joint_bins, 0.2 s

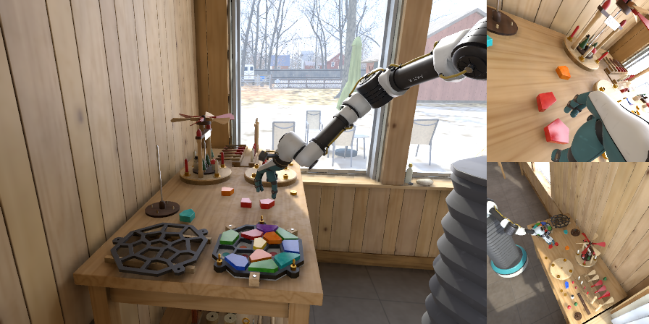R joints -42 73 85 26 -48 109, 241 -696 65, 0 0 -100, 18 -98 0, 64, tips 15 7 125, 24 86 126, 6 86 125, -10 41 66, -21 39 59. Torso joints 461. Base. Camera 725 220 489, -38 -88 -29, -92 39 0

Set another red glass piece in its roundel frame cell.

143 115 119 126 126 111 170 128 128 128 128 128 128 128 128 128 128 128 128 128 128 128 128 128 128 128
